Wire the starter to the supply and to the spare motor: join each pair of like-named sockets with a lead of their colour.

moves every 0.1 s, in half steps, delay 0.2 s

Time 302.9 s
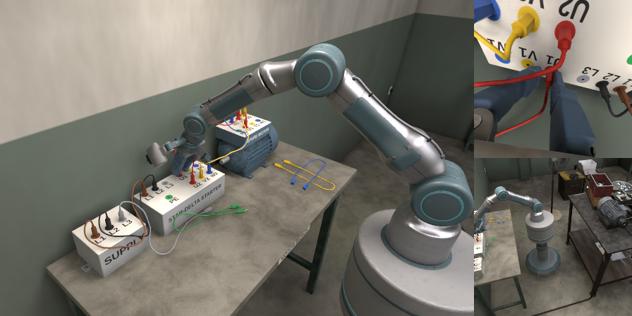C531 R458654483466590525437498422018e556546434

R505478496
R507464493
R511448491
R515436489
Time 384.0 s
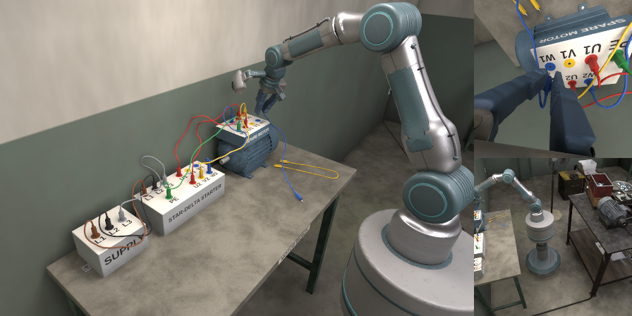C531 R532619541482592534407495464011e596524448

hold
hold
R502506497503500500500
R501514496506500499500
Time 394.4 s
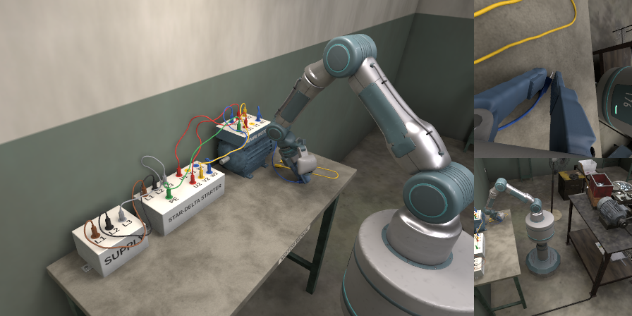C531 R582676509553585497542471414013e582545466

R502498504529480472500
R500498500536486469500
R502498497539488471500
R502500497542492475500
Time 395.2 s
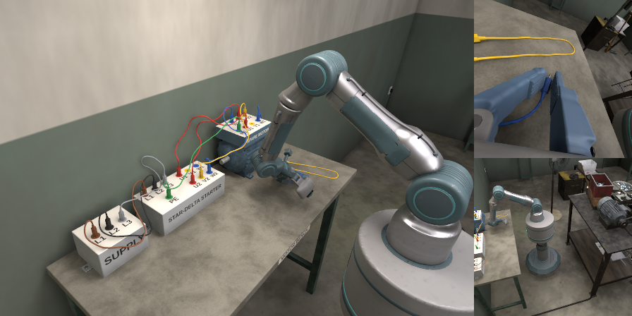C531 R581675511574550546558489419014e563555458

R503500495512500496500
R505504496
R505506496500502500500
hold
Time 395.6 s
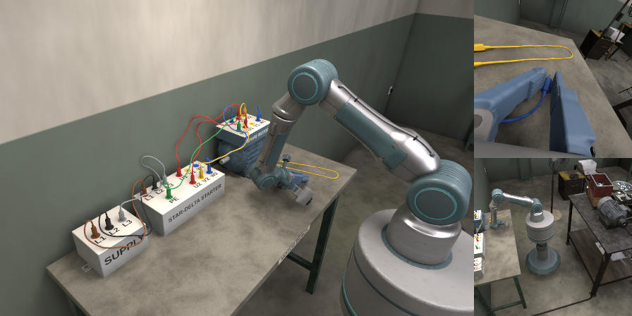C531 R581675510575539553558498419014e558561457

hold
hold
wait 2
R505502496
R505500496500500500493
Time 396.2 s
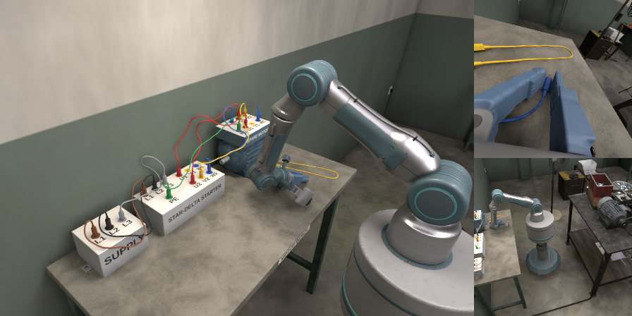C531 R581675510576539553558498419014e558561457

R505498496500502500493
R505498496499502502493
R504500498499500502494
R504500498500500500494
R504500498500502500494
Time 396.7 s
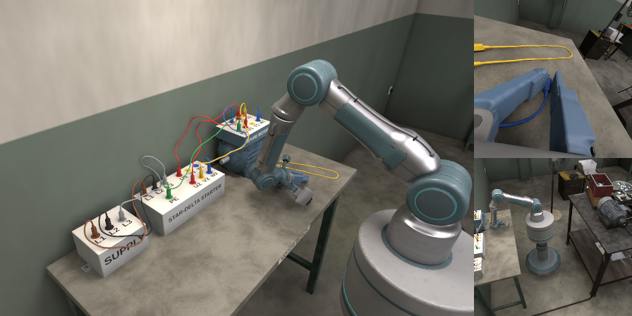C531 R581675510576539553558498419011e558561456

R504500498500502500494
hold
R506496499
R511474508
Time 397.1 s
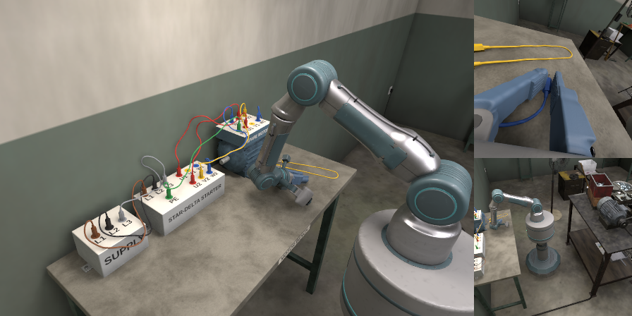C531 R581675510576539552558497418011e558561457

R518446520
R525414534
R531392543
R531382546
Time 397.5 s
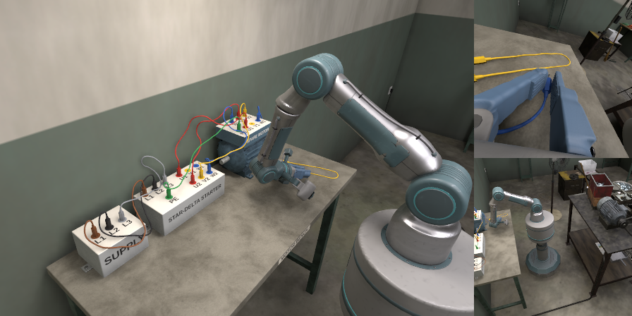C531 R583667513576539552558497418011e561557457

R528382544502500501500
R525382544507502505500
R524380543512506511500
R522380542518514523500
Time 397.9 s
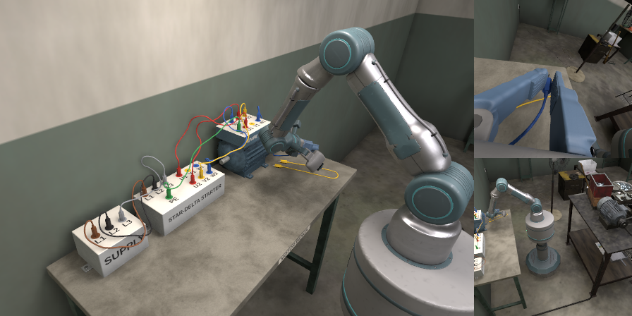C531 R589643523575540552558498418011e575539454

R519380540525520534500
R513380538529522542500
R506382536531522543500
R500382534531520546500
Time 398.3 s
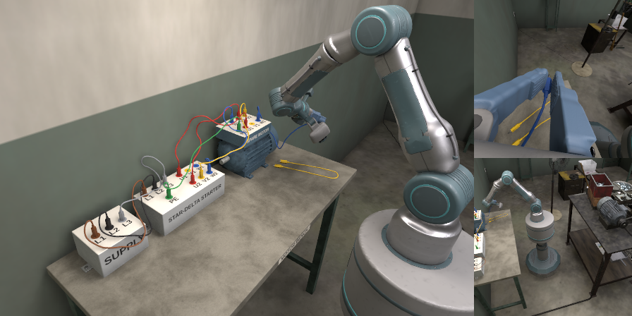C531 R593618532573547550546521414011e590525447

R495382531531518546500
R486382527530516548500
R477382523529514549500
R463382518528512551500
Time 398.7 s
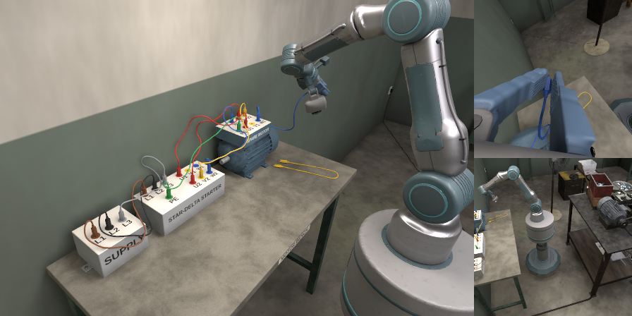C531 R593593539562559552520552417011e603516437

R452384510526508550500
R434392500523504550500
R418400492521500551500
R405414483516498550500
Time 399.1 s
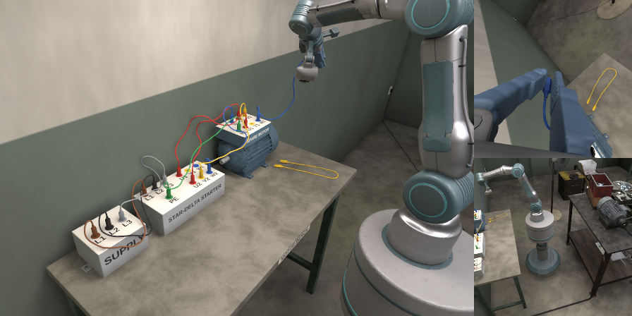C531 R584568543543568560490570429011e611511429

R395428473513494548500
R387446463507492546500
R380464455502490543500
R378482452497488539500
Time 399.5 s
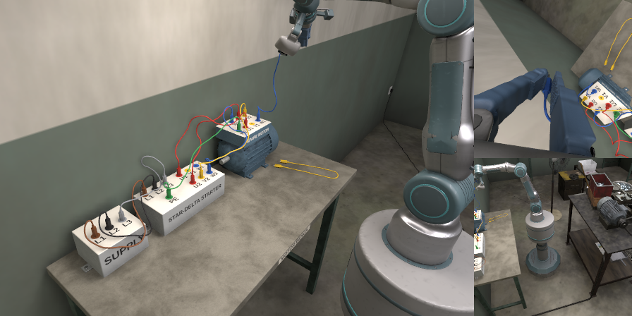C531 R563551539516571569465569437011e613509423

R377498449491488538500
R380512445488490535500
R382524442484492533500
R385538442482492529500
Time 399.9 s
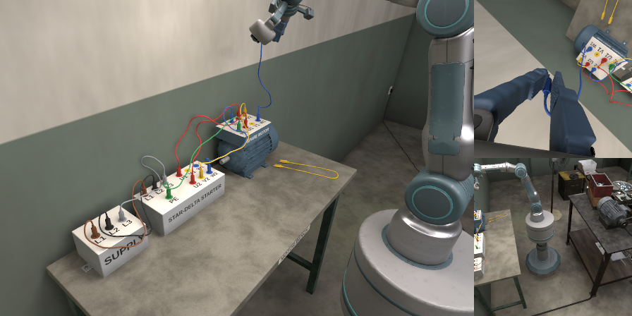C531 R537548529491574566452555432011e611509421

R389548442479492527500
R395560444477494523500
R403568447476498520500
R409580449476500517500
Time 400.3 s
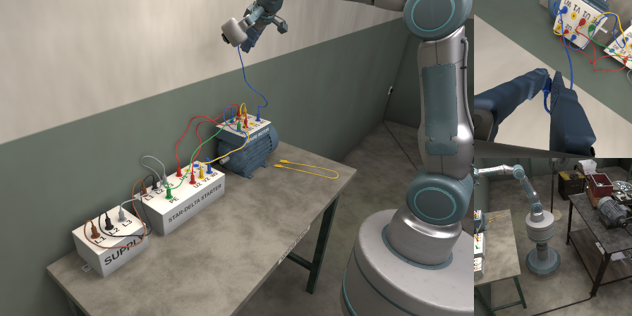C531 R512556518472578555445534424011e605511422

R416590449475500514500
R424598455474500509500
R434604459474502506500
R444612466475506504500
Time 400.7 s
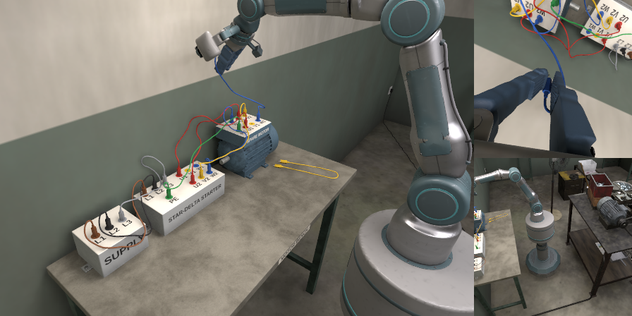C531 R492573507463583542442514420011e596515426

R454616468476506503500
R463620472478506500500
R472620478482506495500
R480622484487502494500
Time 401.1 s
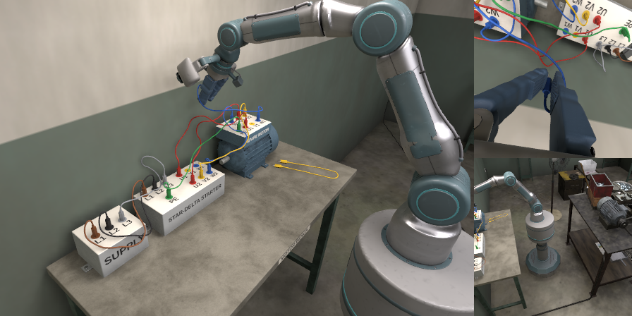C531 R480598500462588528438498421011e584522431

R486622488493500495500
R493624493
R496620495
R500602497
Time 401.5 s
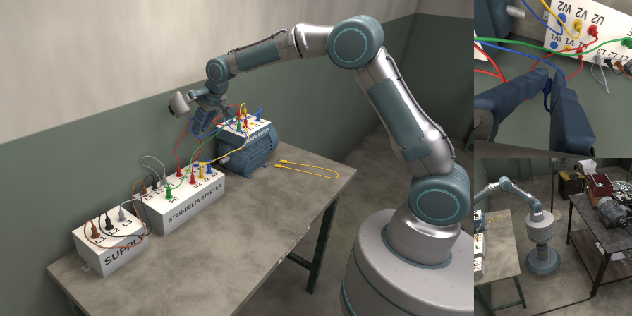C531 R475625497467592521437495423011e573531437

R501578498
R502550497
R501530498
hold
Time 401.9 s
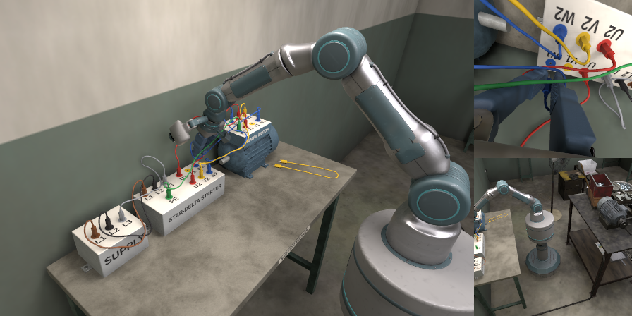C531 R474645497466592521437495423011e567538440

R503502500
hold
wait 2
R504504498
R506512499503500500500
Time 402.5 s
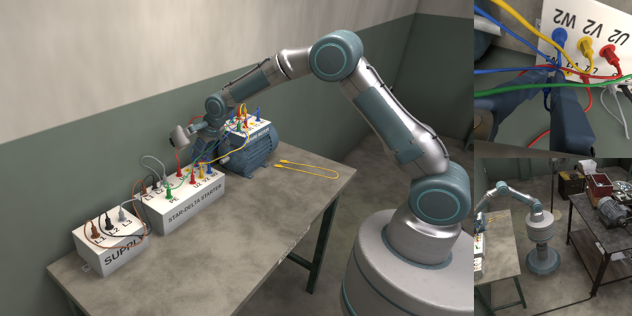C531 R474648497466592521437495423011e565539441

R506514499
R501510498
R501508498
R503508500
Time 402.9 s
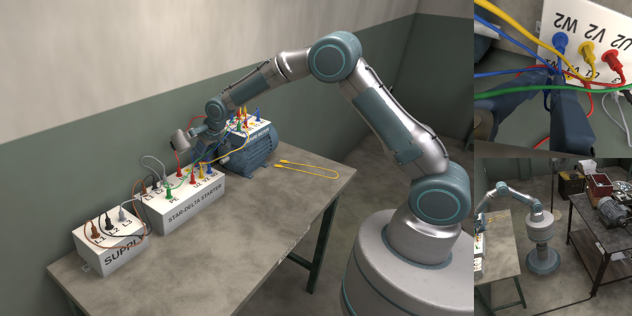C531 R475651497467592522437496423011e565540441

R503508500
R503508500
hold
R503502500
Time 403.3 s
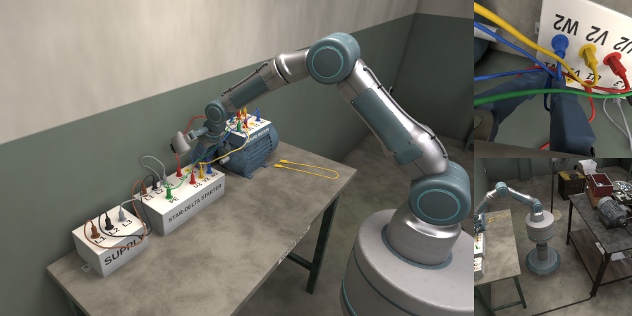C531 R474653497467592522437496423011e564541442

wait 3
R503506500
R503512500
R503512500
R503510500
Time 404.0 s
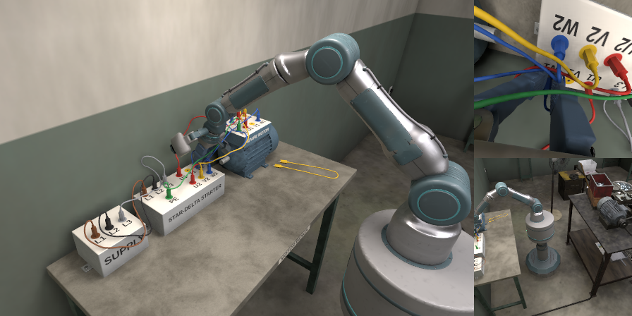C531 R474654497467591523437496423011e564542442

hold
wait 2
R503502500
R503498500498500499510
R503498500498500499508
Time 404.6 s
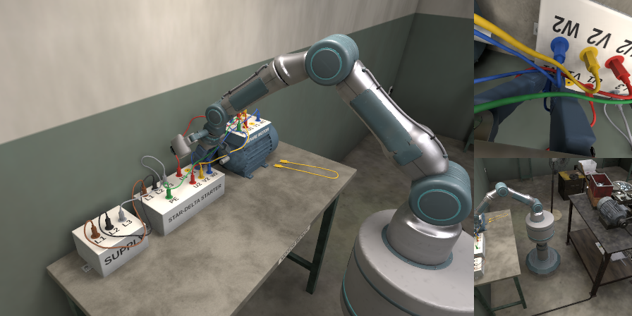C531 R474655497466591523437496423011e563542442

hold
hold
R503496500
R495490504503500500500
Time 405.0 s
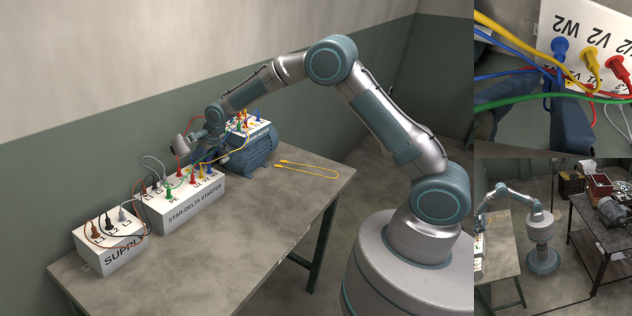C531 R474655497467592522437496422020e563542442

R486484510504500498500
R486488512505500496500
R489492512
R495494507503500500500
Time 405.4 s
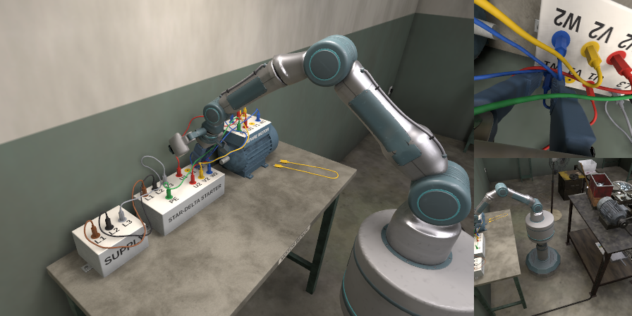C531 R473653498468592523437498422019e563543442

R500496503
hold
R503498500500500500481
hold
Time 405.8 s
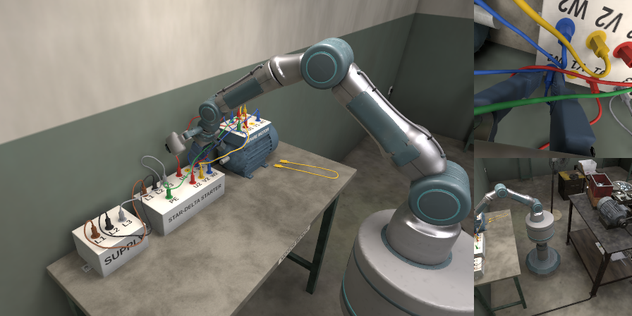C531 R471653500469592525437500422019e561544442

hold
R504498501
hold
hold
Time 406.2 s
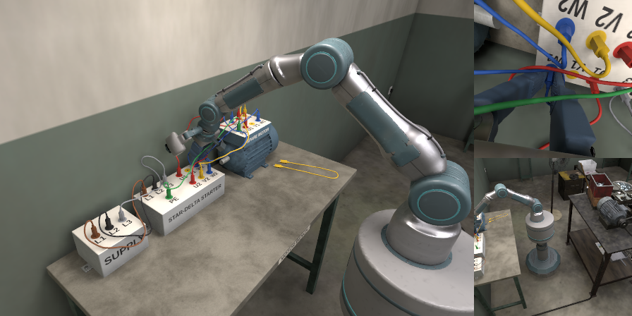C531 R471653500469592525437500422013e561544442

hold
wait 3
R503498500503500507500
R504498498504500512500
R504500498
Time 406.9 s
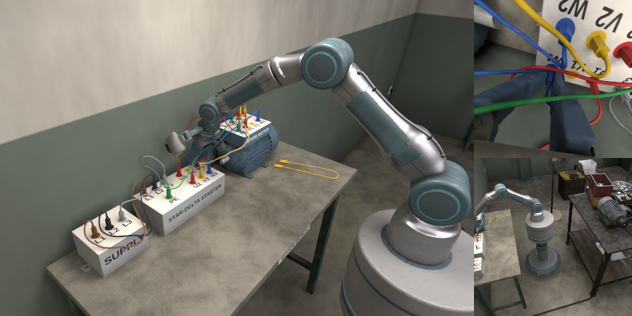C531 R471653500469592525437500422013e561544442

R504504498
R504510498
R504518498500500500500
R507526497
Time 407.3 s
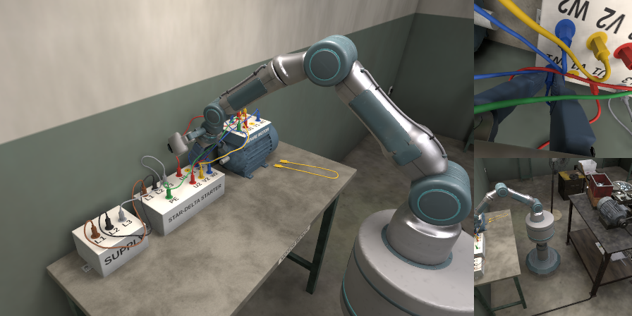C531 R471653500464589527437498422013e563543442

R507528497
R507528497
R507526497
R507516497
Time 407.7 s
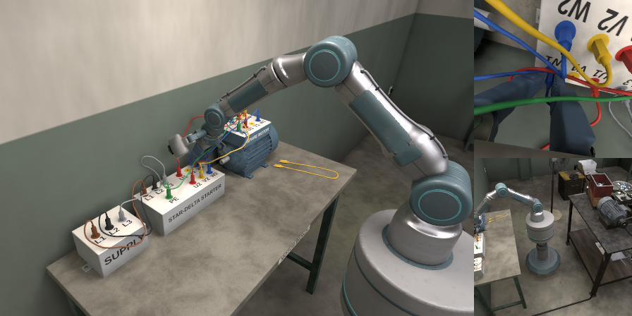C531 R471654500463589528437498422013e562543442

R504506498
R504500498
R504498498
hold
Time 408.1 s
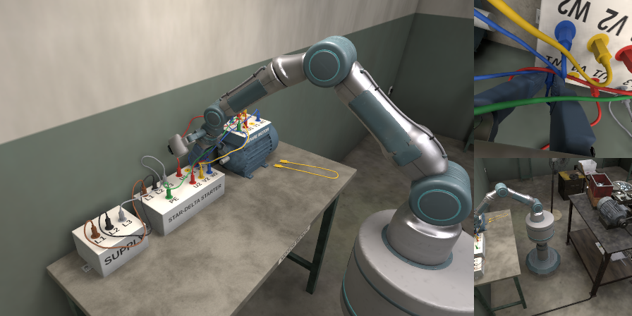C531 R471654500464589527437498422013e562543442

R504496498
hold
hold
R504496498500500500510
R504496498500500500506
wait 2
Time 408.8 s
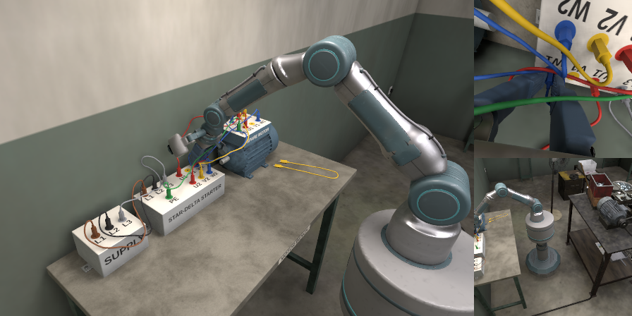C531 R471654500464589527437498422013e563543442

R503494500
R504490498
R505480496
R507466493
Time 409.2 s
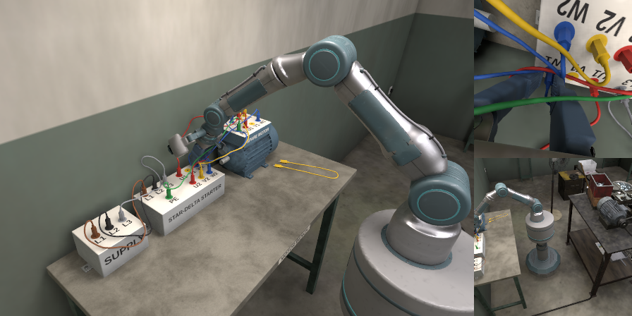C531 R471654499464589527437498422019e563543442

R511450491
R515434489
R518428488
R517426490
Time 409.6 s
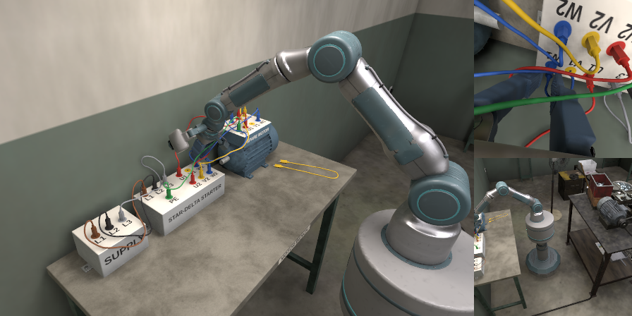C531 R472647498464589527437498422019e565539440

R527418492496504502500
R542396495491510506500
R566398500482518509508
R579416509471530514500
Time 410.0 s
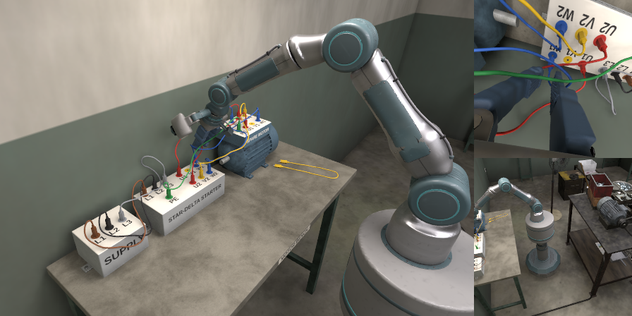C531 R476633496464589526436497423019e573531436

R585438518463536515500
R584454522460538516500
R583468524460538519500
R581476524460540519500
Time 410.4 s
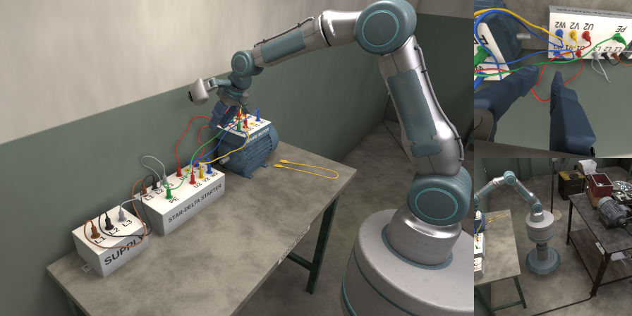C531 R492614497459590517424477439027e588520434

R579484526461540517500
R575488528461538517500
R573496529461538517500
R571500527461538517500
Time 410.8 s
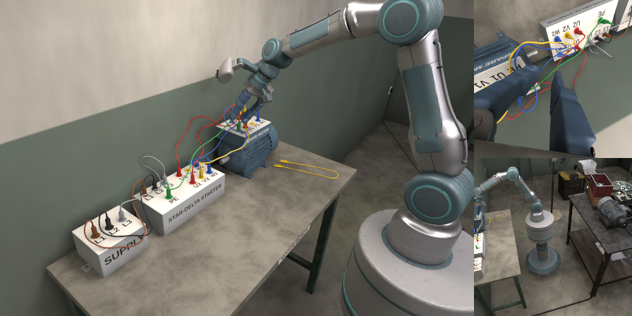C531 R509609503449586504416452474027e600516435

R568502528461538517500
R567506527461538517500
R565512528461538517500
R563516529461538517500
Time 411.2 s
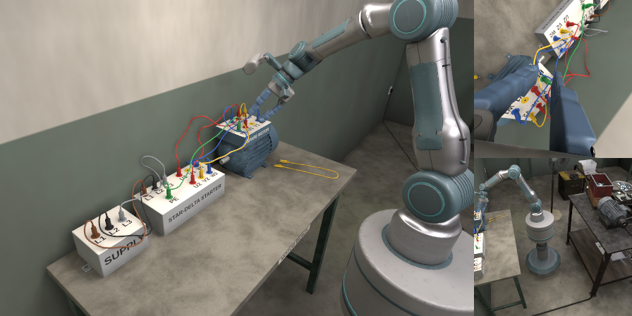C531 R523609509438578496422439514027e608515439

R562520531461538517500
R559526531461538517500
R556532532463538518500
R553538532463540518500
